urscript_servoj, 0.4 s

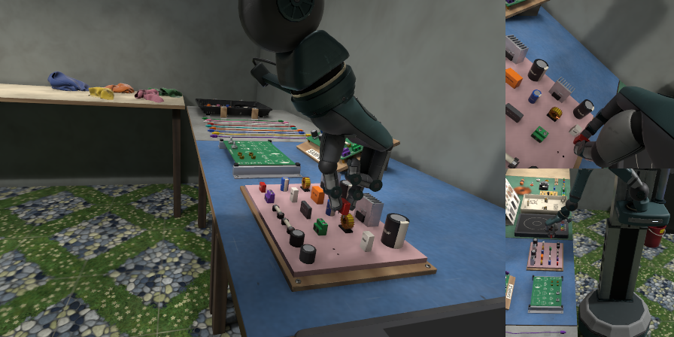R joints 90 43 121 -22 2, 78 -509 893, 2 -2 -100, -2 -100 2, 0, tips 15 36 124, 16 55 126, 6 44 66. Torso joints 725. Base. Camera -219 -301 1044, 91 -25 -33, -24 -97 8
servoj([1.5660, 0.7544, 2.1119, -0.3875, 0.0322])
rq_move(255)
set_thumb([0.015, 0.036, 0.124])
set_index([0.016, 0.055, 0.126])
set_middle([0.006, 0.044, 0.066])
set_torso([0.725])
set_base([0.000, 0.000, 0.0000])

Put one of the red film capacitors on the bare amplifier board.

servoj([1.5646, 0.7547, 2.1119, -0.3877, 0.0329])
set_thumb([0.016, 0.043, 0.122])
set_index([0.017, 0.048, 0.124])
set_base([0.051, 0.000, 0.0009])
